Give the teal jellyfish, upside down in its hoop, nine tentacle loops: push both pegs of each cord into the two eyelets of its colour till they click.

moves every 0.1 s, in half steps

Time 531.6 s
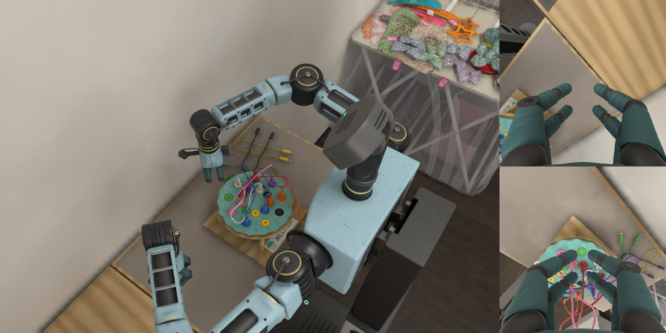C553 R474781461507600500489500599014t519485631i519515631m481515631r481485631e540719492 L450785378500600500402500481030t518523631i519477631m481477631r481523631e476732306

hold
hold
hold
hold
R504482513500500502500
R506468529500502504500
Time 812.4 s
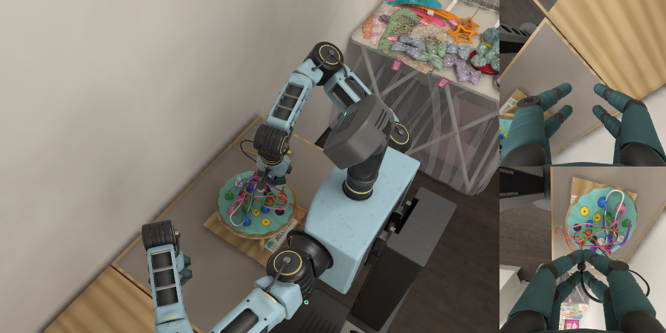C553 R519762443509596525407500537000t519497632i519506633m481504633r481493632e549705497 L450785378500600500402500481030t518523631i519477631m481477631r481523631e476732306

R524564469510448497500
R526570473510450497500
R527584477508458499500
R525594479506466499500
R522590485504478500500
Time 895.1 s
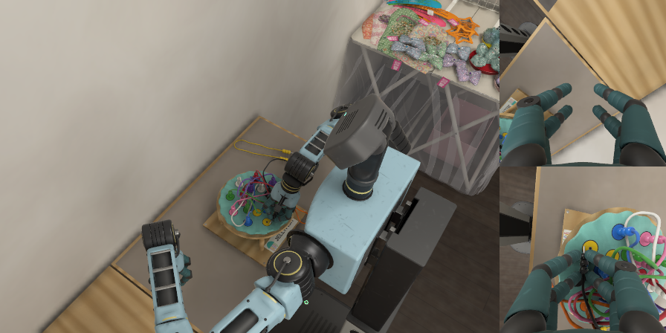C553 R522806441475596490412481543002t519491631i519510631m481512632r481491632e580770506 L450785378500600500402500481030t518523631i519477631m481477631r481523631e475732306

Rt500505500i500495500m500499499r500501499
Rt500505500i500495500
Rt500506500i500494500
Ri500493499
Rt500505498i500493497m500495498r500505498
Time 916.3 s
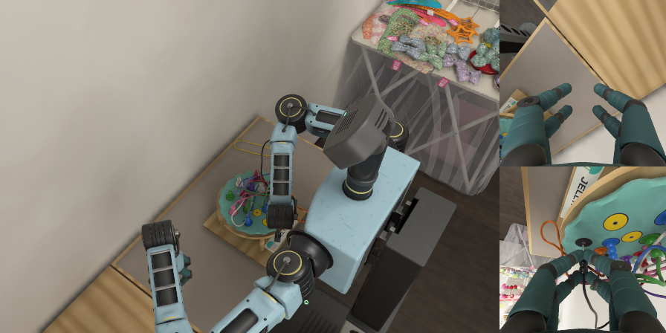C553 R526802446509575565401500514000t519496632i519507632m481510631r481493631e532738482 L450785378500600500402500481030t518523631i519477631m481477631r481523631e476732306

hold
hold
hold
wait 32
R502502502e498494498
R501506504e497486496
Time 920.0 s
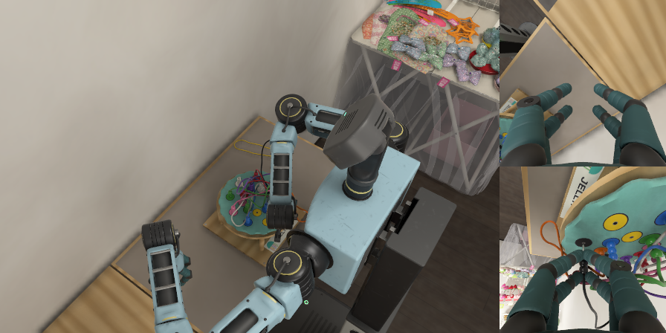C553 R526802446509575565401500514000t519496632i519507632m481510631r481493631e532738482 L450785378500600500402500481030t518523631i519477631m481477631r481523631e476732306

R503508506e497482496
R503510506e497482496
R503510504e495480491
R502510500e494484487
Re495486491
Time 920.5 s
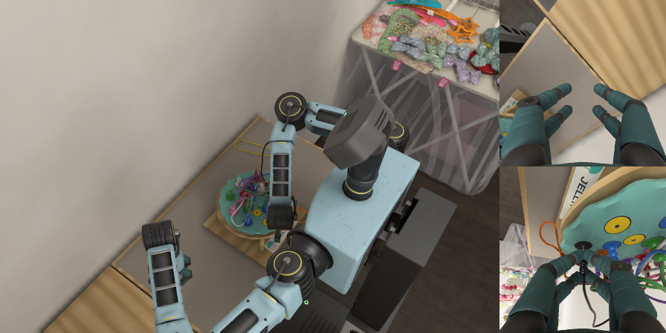C553 R526804446509575566401500514000t519496632i519507632m481510631r481493631e531734481 L450785378500600500402500481030t518523631i519477631m481477631r481523631e476732306

hold
hold
hold
hold
hold
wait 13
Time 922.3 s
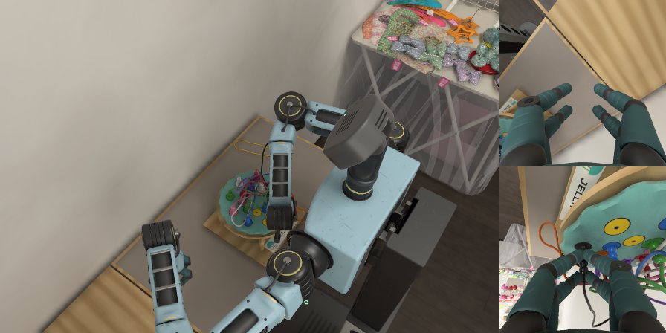C553 R526804446509575565401500515000t519496632i519507632m481510631r481493631e531733480 L450785378500600500402500481030t518523631i519477631m481477631r481523631e476732306

hold
hold
hold
hold
hold
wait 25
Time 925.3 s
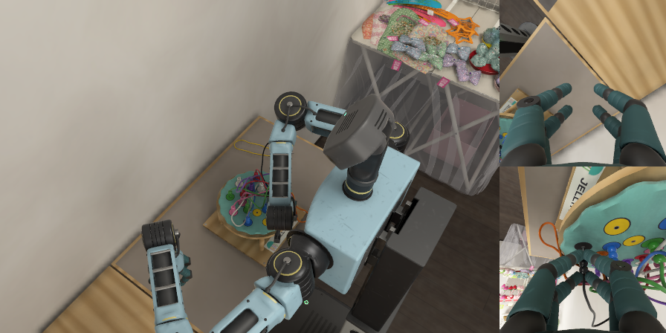C553 R526804446509575565401500515000t519496632i519507632m481510631r481493631e531733480 L450785378500600500402500481030t518523631i519477631m481477631r481523631e476732306

hold
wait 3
R502498496486500502500e506482515
R501494492471500505500e515460526
R501492488459500505500e525448543
R502492486455500507500e532448550
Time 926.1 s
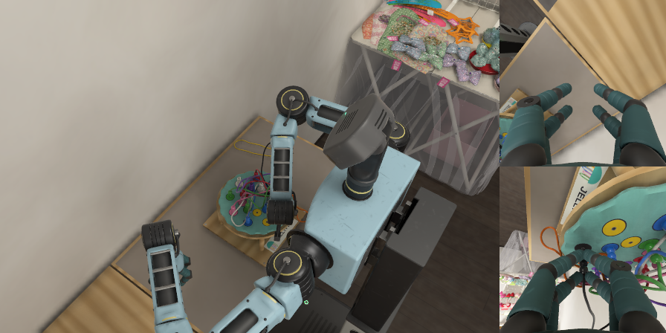C553 R526804445508582557401500514000t519496632i519507632m481510631r481493631e533729483 L450785378500600500402500481030t518523631i519477631m481477631r481523631e476732306

R502490486453500506500e541462559
R502492486453500506500
R501492490451500506500
R502492496453500506500
R502494500465500506500
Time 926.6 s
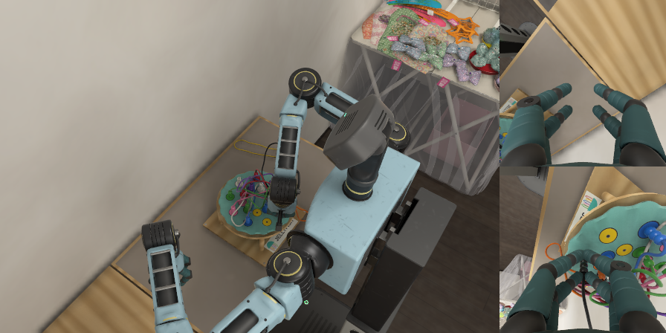C553 R525802442505595529401500514000t519496632i519507632m481510631r481493631e542724496 L450785378500600500402500481030t518523631i519477631m481477631r481523631e476732306

hold
hold
hold
hold
hold
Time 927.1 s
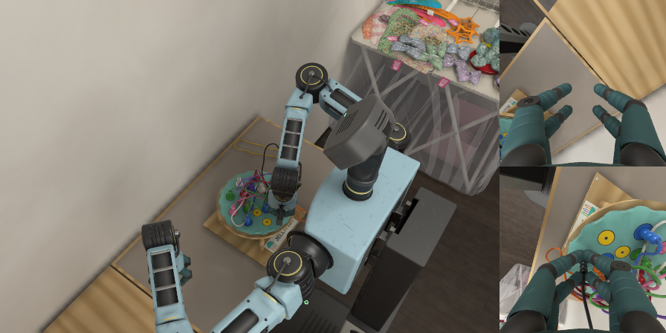C553 R525802442503598521401500514000t519496632i519507632m481510631r481493631e546725500 L450785378500600500402500481030t518523631i519477631m481477631r481523631e476732306

hold
hold
hold
hold
hold
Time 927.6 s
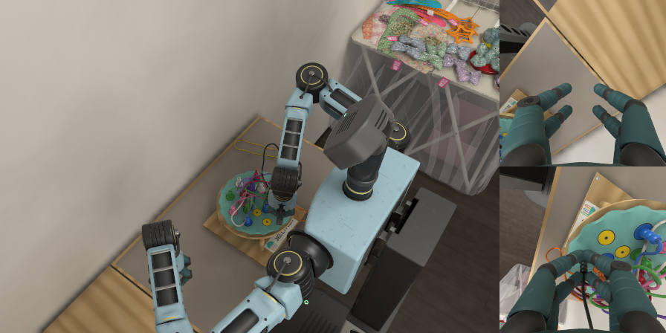C553 R525802442503598521401500514000t519496632i519507632m481510631r481493631e546725500 L450785378500600500402500481030t518523631i519477631m481477631r481523631e476732306

hold
hold
hold
hold
hold
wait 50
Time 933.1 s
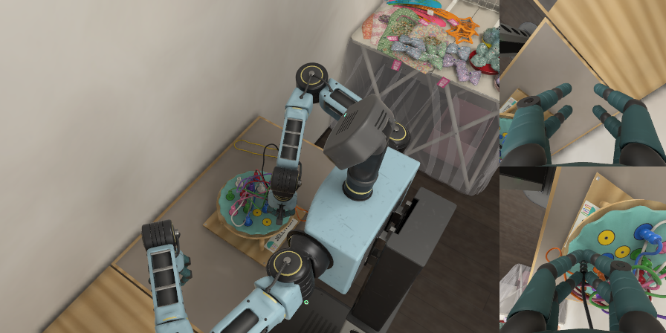C553 R525802442503598521401500514000t519496632i519507632m481510631r481493631e546725500 L450785378500600500402500481030t518523631i519477631m481477631r481523631e476732306

hold
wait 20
R504508502494500501500
R504516502488500503500
R504528500488500501500
R502536500
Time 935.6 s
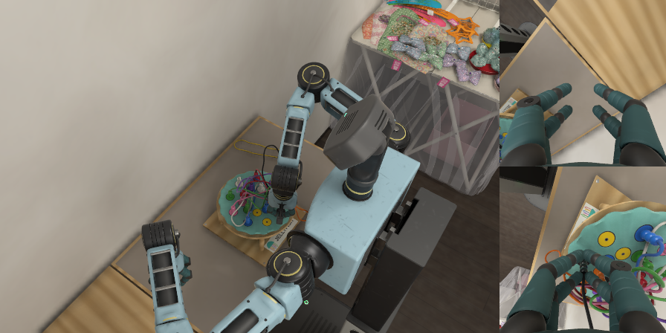C553 R525803442502599517401500514000t519496632i519507632m481510631r481493631e548726502 L450785378500600500402500481030t518523631i519477631m481477631r481523631e476732306

R502534498
R500528496496500500500
R502512496
R502496498
R502494500
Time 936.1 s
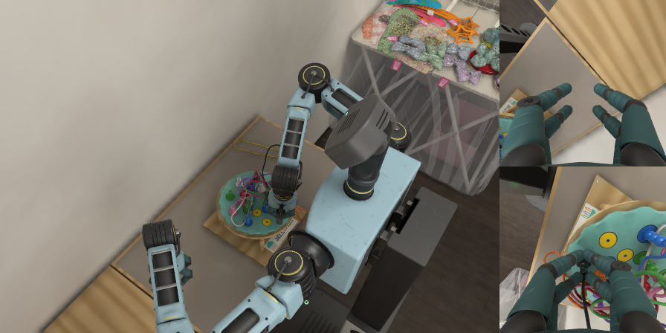C553 R526804442502599516401500514000t519496632i519507632m481511630r481493630e548727502 L450785378500600500402500481030t518523631i519477631m481477631r481523631e476732306

hold
hold
hold
hold
hold
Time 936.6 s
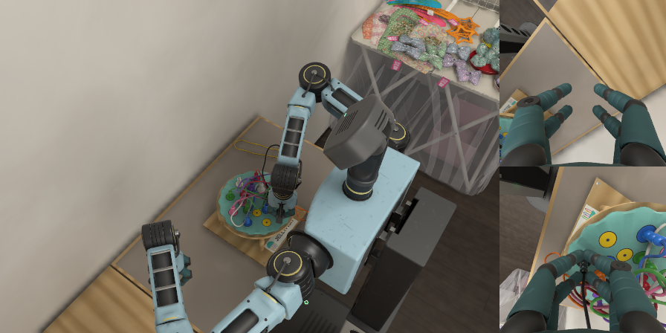C553 R525804442502599515401500514000t519496632i519507632m481511631r481493631e549726503 L450785378500600500402500481030t518523631i519477631m481477631r481523631e476732306

R502496500t500506497i500490495m500491497r500508497
R502492500t500499498i500497497m500496498r500502498
R502488500t500492499i500505498m500502499r500495499
R502486498t500490500i500508499m500505500r500492500
R503480490498500502500r500492500
R500474480494500501500m500505500
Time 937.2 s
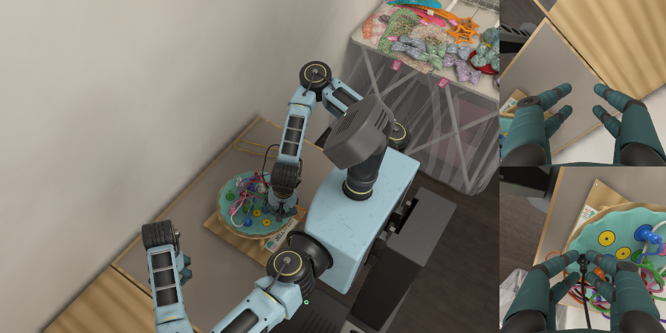C553 R525802442502599514401500514010t519487631i519513631m481513631r481487631e549726503 L450785378500600500402500481030t518523631i519477631m481477631r481523631e476732306

R498458468490500503500r500498500
R495442455486500502500m500501500
R495426445
R493418439492500501500
R494416437
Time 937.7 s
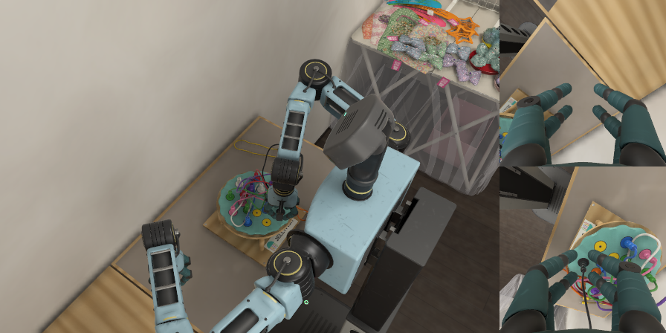C553 R524791433501600508401500514013t519485631i519515631m481516631r481484631e547722500 L450785378500600500402500481030t518523631i519477631m481477631r481523631e476732306

R495424441
R497446457
hold
hold
R504496499
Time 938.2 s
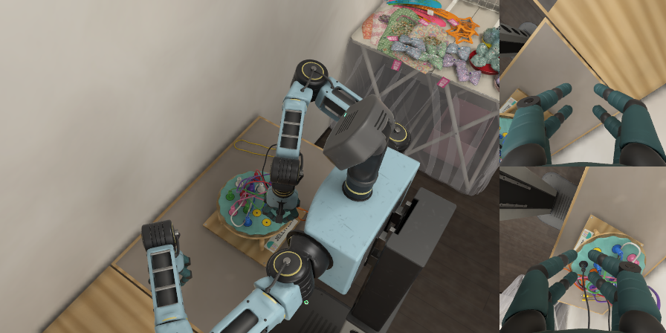C553 R523781425501600507401500514013t519485631i519515631m481516631r481484631e543718495 L450785378500600500402500481030t518523631i519477631m481477631r481523631e476732306

hold
hold
R498472500500502500500
R494446501500508500500
R490418503498520502500
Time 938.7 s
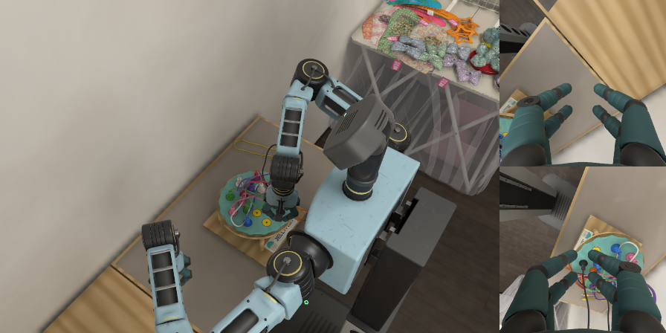C553 R523779425501600507401500515013t519485631i519515631m481516631r481484631e543717495 L450785378500600500402500481030t518523631i519477631m481477631r481523631e476732306

R487408504496534501500e518458504
R487410506494544501500e522456505
R487418506494550501500
R487428510494552503500
R486432514494554503500
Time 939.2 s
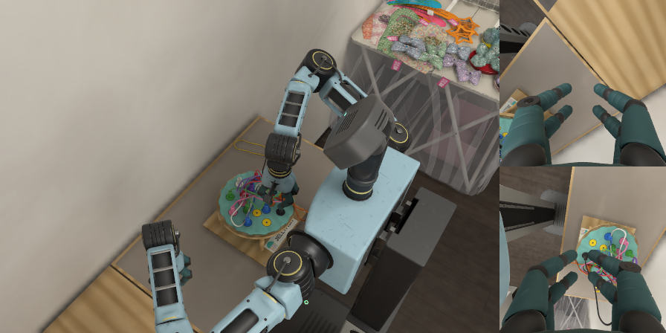C553 R519761426501600503409500541013t519485631i519515631m481516631r481484631e547709496 L450785378500600500402500481030t518523631i519477631m481477631r481523631e476732306

R485436522493554505500
R484440528493554505500
R483444538493554505500
R482450544495552505500
R481458552495552505500
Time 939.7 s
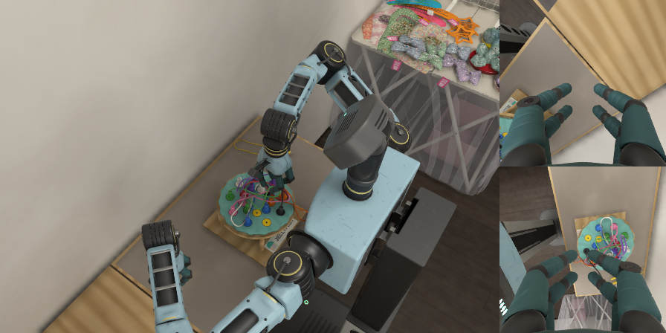C553 R516750432498600498429500571013t519485631i519515631m481516631r481484631e553705499 L450785378500600500402500481030t518523631i519477631m481477631r481523631e476732306

R483466558495552505500
R482474564497554506500
R483480568497554506500
R485486571497554506500
R485490571497554508500e547498526
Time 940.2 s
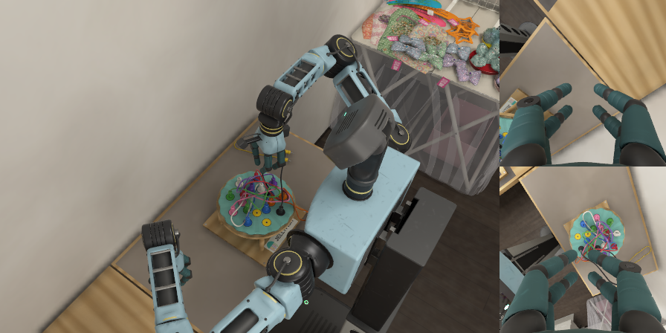C553 R511745444494600497459500591013t519485631i519515631m481516631r481484631e561704505 L450785378500600500402500481030t518523631i519477631m481477631r481523631e476732306

R485492571499552508500
R487492571499552508500
R487494571501552508500
R487494571501554508500
R487494571501554508500
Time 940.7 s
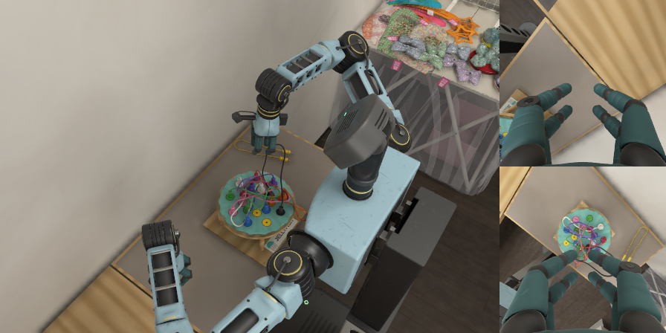C553 R508743458488599499493500600013t519485631i519515631m481516631r481484631e570704509 L450785378500600500402500481030t518523631i519477631m481477631r481523631e476732306

R490494567501550508500
R494496550501536506500
R499498528502522502500
hold
hold
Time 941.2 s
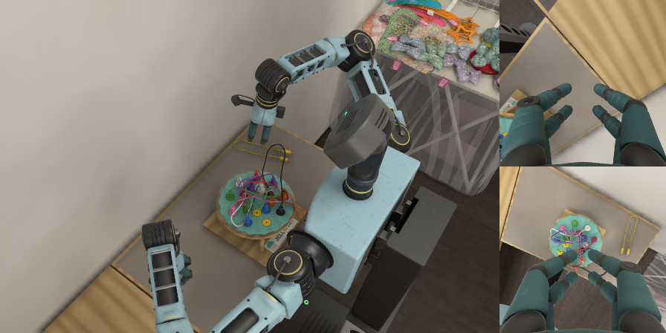C553 R506743466485599502516500599013t519485631i519515631m481516631r481484631e574705511 L450785378500600500402500481030t518523631i519477631m481477631r481523631e476732306

R502498500
hold
R503498504500502502500
R499498522500516504500
R497498542501532506500
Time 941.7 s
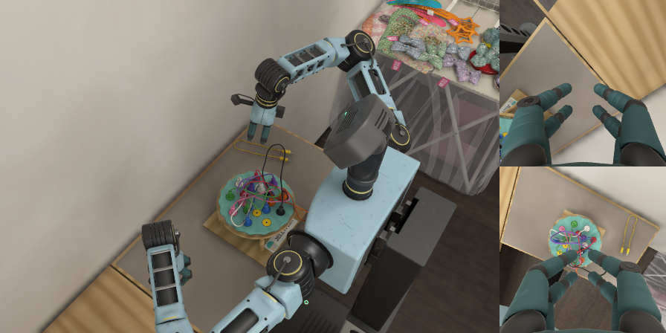C553 R506743467485599503519500598013t519485631i519515631m481516631r481484631e574705511 L450785378500600500402500481030t518523631i519477631m481477631r481523631e476732306

R495498558501544506500
R496500566503550506500
R498502568503552506500e526498505
R499506570503552506500
R502510569505554507500
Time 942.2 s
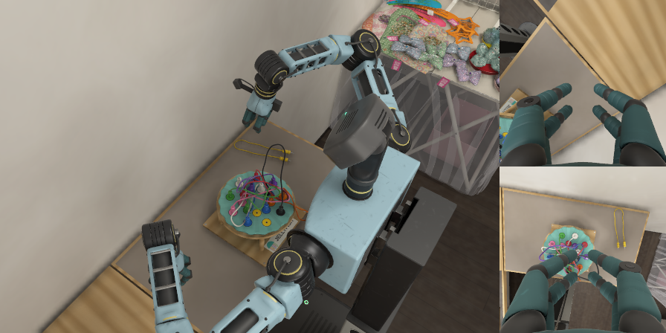C553 R505743479483598509548500588013t519485631i519515631m481516631r481484631e579705512 L450785378500600500402500481030t518523631i519477631m481477631r481523631e476732306

R506514567505554507500
R510520566505554507500
R514522564505552507500
R519528561507552505500
R521532557507552505500
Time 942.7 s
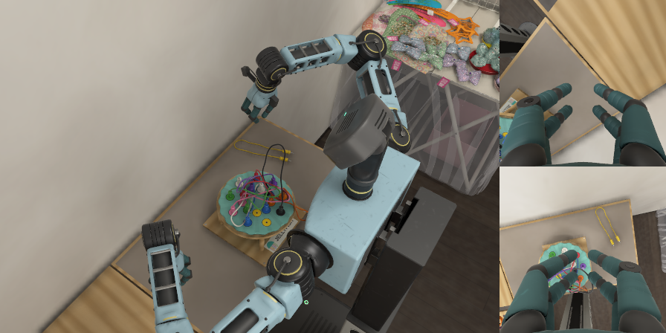C553 R506747492484597518576500565013t519485631i519515631m481516631r481484631e583707514 L450785378500600500402500481030t518523631i519477631m481477631r481523631e476732306

R524536553508554503500
R524538549508554503500
R527540546508554503500
R529540544508552503500
R529540544508552503500e514506504
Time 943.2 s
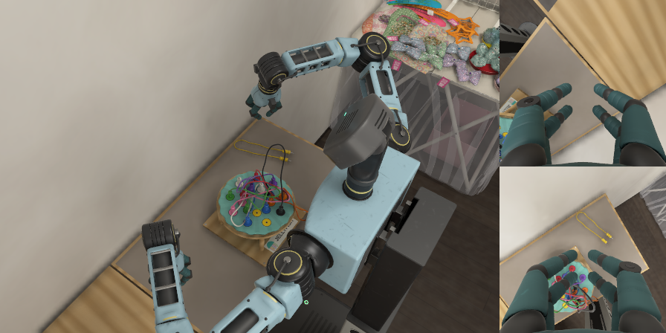C553 R510754502490596528594500534013t519485631i519515631m481516631r481484631e587710515 L450785378500600500402500481030t518523631i519477631m481477631r481523631e476732306

R529540544508552503500e510508503
R529542542508554501500
R529542542508554501500
R529542540508554499500
R529542540508554499500
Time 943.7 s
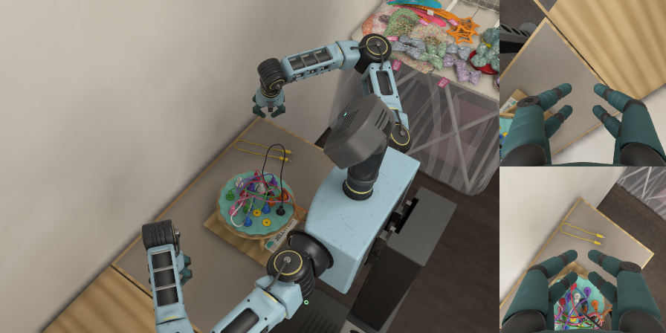C553 R516762511500594534600500499013t519485631i519515631m481516631r481484631e588712516 L450785378500600500402500481030t518523631i519477631m481477631r481523631e476732306

R529544540508552499500
R529544540508552499500
R528546536508552499500
R526548533508554497500
R524550531508554497500
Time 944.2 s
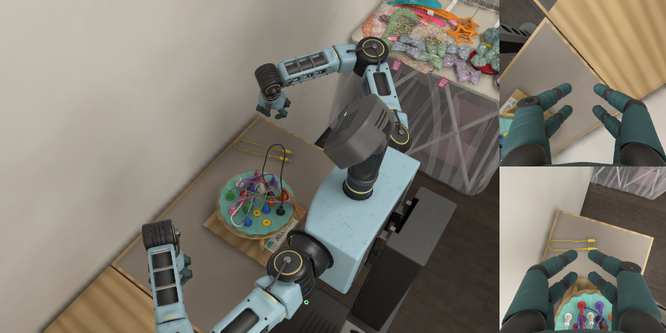C553 R521771519514592536593500464013t519485631i519515631m481516631r481484631e588715517 L450785378500600500402500481030t518523631i519477631m481477631r481523631e476732306

R523552527506554497500
R521554525506552497500e480516502
R520556521507552495500e476516501
R518558516507552495500e470514498
R516558514507552495500
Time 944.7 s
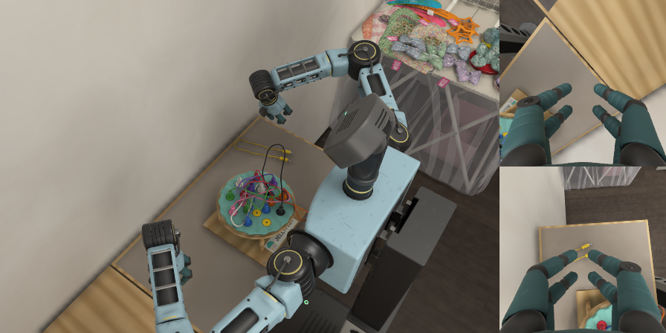C553 R525781523528590533577499436013t519485631i519515631m481516631r481484631e584719517 L450785378500600500402500481030t518523631i519477631m481477631r481523631e476732306

R515560510507552495500
R513560508505554495500
R512562503505554495500
R510562501505552495500
R508564499503552494500
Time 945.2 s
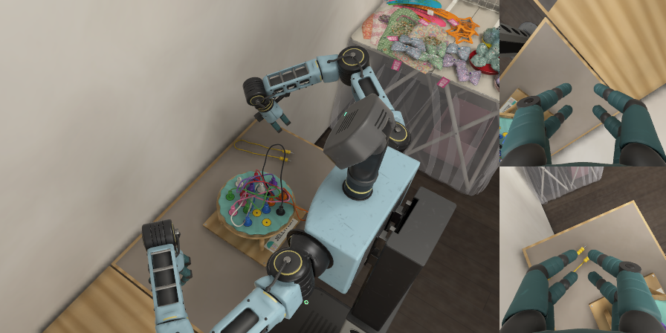C553 R527792525542588523550499413013t519485631i519515631m481516631r481484631e578724517 L450785378500600500402500481030t518523631i519477631m481477631r481523631e476732306

R508562499503552494500
R508564497503552494500
R508562497503554494500
R506564497503554492500
R506564499501554492500
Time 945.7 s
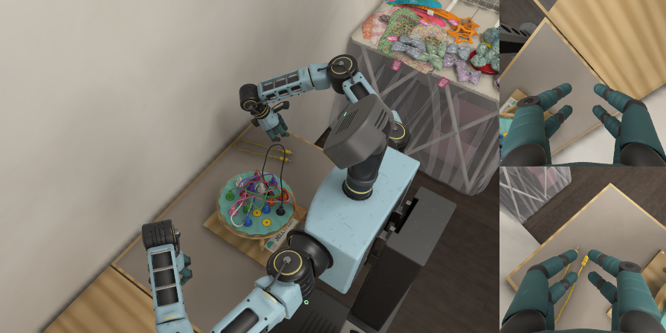C553 R529805524551585508516500401013t519485631i519515631m481516631r481484631e572731516 L450785378500600500402500481030t518523631i519477631m481477631r481523631e476732306

R506566499501552494500
R506568499501552494500
R508578499501548494500
R508588501499544494500
R508586501499532496500
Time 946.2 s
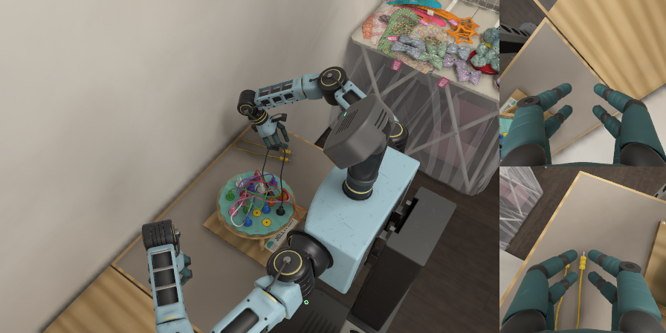C553 R530820524556582488479500402013t519485631i519515631m481516631r481484631e566741513 L450785378500600500402500481030t518523631i519477631m481477631r481523631e476732306

R508574501500520500500
R506550501
hold
hold
hold
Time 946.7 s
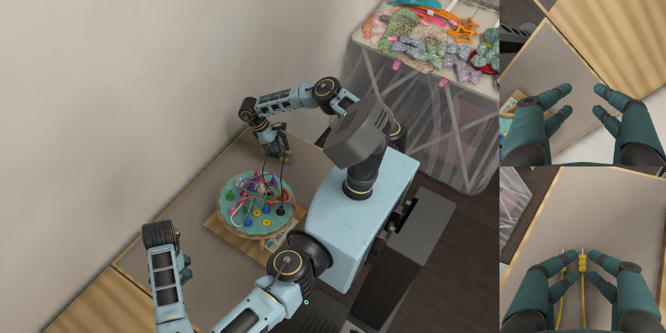C553 R530830524555582483470500405013t519485631i519515631m481516631r481484631e563747511 L450785378500600500402500481030t518523631i519477631m481477631r481523631e476732306

hold
hold
R502512502499502494500
R500524502497504490500
R500530500497504490500
R500528498
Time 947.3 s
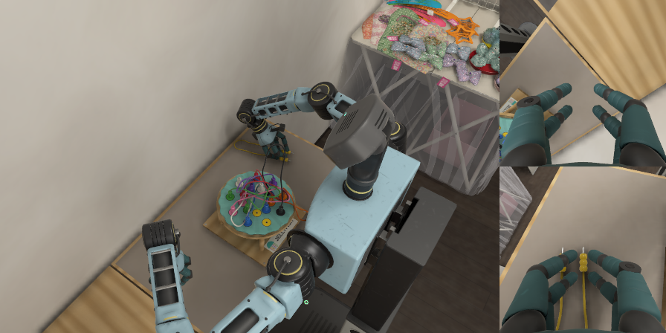C553 R530833524558580481469500405013t519485631i519515631m481516631r481484631e559751507 L450785378500600500402500481030t518523631i519477631m481477631r481523631e476732306

R502522498
R502514498
R504508499
hold
hold
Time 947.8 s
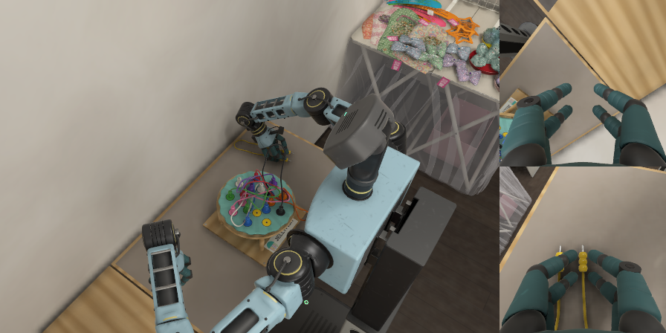C553 R530836524558579481468500405013t519485631i519515631m481515631r481484631e557753505 L450785378500600500402500481030t518523631i519477631m481477631r481523631e476732306

Rt500506500i500495500m500495500r500505500
hold
R502502500t500506499
Rt500506500i500495500m500495500r500505500
Rt500505500i500495500m500495500r500505500
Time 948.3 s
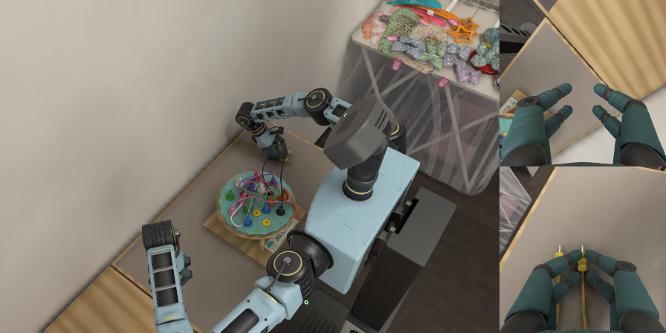C553 R530836524558579481468500405002t519492631i519510631m481513631r481489631e557753505 L450785378500600500402500481030t518523631i519477631m481477631r481523631e476732306

Rt500504500i500495500m500494500r500505500
Rt500506500i500495500m500494500r500505500
Ri500494499m500493499r500505500
R506502503i500493499m500493499r500506500
R506502503i500492499m500492499r500507500
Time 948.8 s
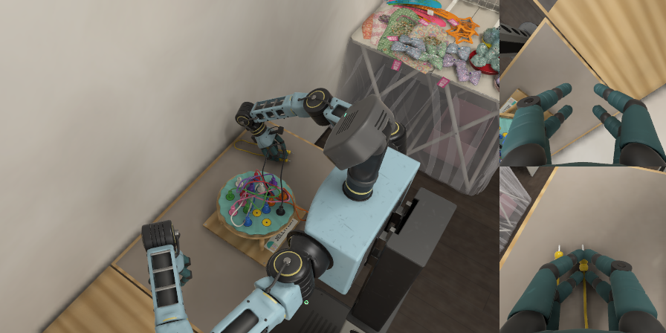C553 R530835524558579480469500405000t519496633i519508633m481511633r481494632e557753505 L450785378500600500402500481030t518523631i519477631m481477631r481523631e476732306

R506488503500496500500r500506499
R506468501502490502500t500505498i500494498m500494498r500505498
R506444501501480504500t500510495i500486493m500485493r500513493
R506428501503468510500t500517490i500475485m500475486r500524486
R508422501503458512500t500524485i500466477m500466478r500533477
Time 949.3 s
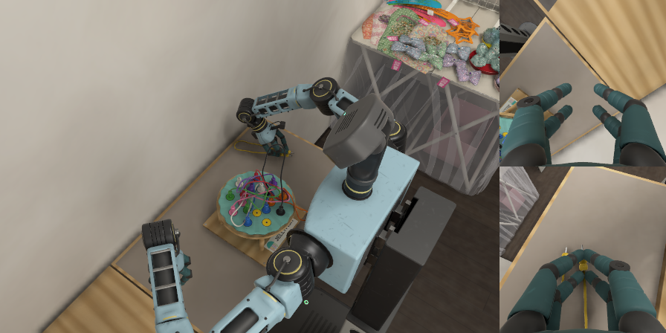C553 R530828524557581488480500402000t519497632i519507633m481510633r481494633e562747510 L450785378500600500402500481030t518523631i519477631m481477631r481523631e476732306

R508424501502452514500t500524485i500465476m500464476r500535476
R506440501501458512500
R504462500499472508500
hold
hold
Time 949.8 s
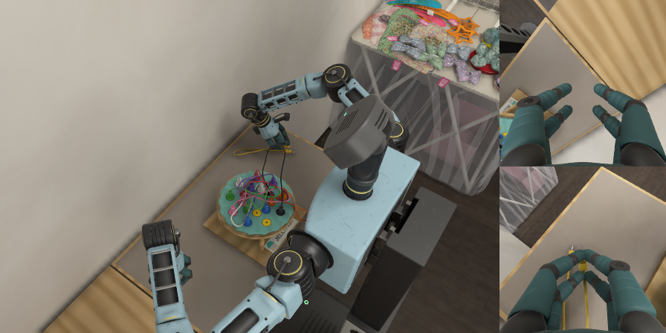C553 R531819525553585501501500400000t519497632i519507633m481510633r481494633e569738515 L450785378500600500402500481030t518523631i519477631m481477631r481523631e476732306

R502496498500498500500
hold
hold
hold
hold
R502500500
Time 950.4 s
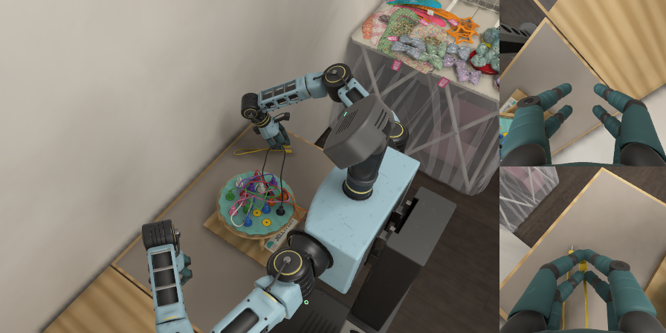C553 R531818525553585501502500400000t519497632i519507633m481510633r481494633e570738515 L450785378500600500402500481030t518523631i519477631m481477631r481523631e476732306

hold
hold
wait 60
R498484498500486502500e500482500
R497470496499472506500
R493460495499458508500
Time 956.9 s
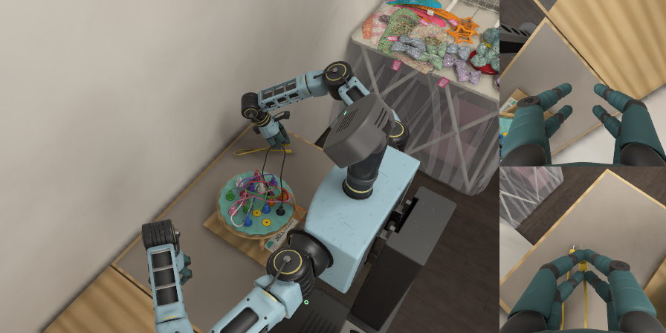C553 R530816525552585505510500400000t519497632i519507633m481510633r481494633e570736515 L450785378500600500402500481030t518523631i519477631m481477631r481523631e476732306

R493460495499452508500
R492460497499448508500
R492462497497448508500
R492462497497448508500
R492464497495448507500
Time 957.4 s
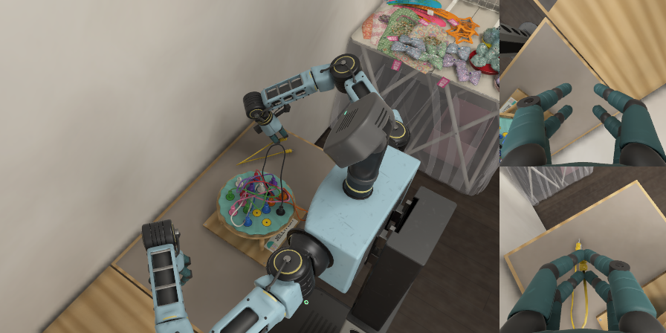C553 R528809525542588520543500410000t519497632i519507633m481510633r481494633e575730517 L450785378500600500402500481030t518523631i519477631m481477631r481523631e476731306

R492464497495448507500
R492464497495448507500
R490464497495448507500
R490466497493448507500
R490466499493448505500
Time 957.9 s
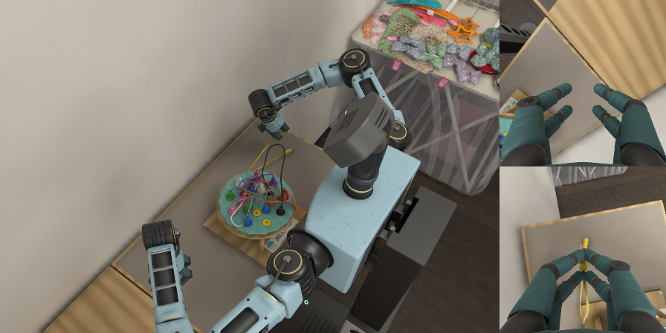C553 R526802524529591530571500430000t519497632i519507633m481510633r481494633e580726518 L450785378500600500402500481030t518523631i519477631m481477631r481523631e476731306

R490466497493448505500
R490464497493448505500
R488464497493448505500
R488464497491448505500
R488466497492448503500
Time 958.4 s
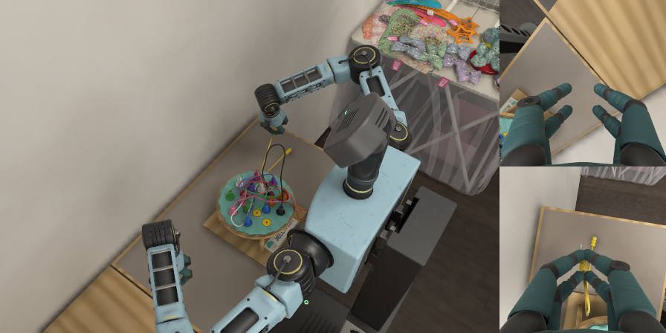C553 R523796524515593533591500459000t519497632i519507633m481510633r481494633e587724519 L450785378500600500402500481030t518523631i519477631m481477631r481523631e476731306

R488466497492448503500e528484499
R488466497492448503500
R488466497492448503500
R489464495492446501500
R486464496492446501500
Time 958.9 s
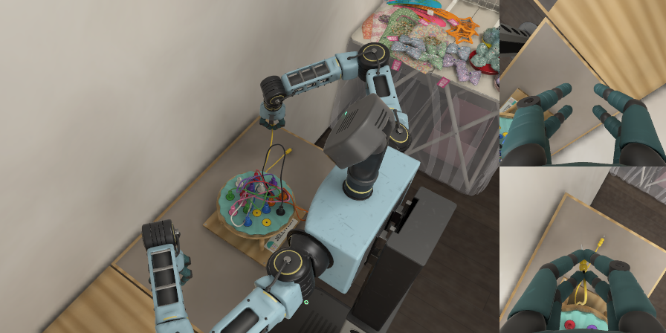C553 R520789523502595531600500493000t519497632i519507633m481510633r481494633e592721519 L450785378500600500402500481030t518523631i519477631m481477631r481523631e476732306

R487466494492448499500
R487466494490448499500
R485464494490448499500
R485464492490448499500
R487464492492448499500
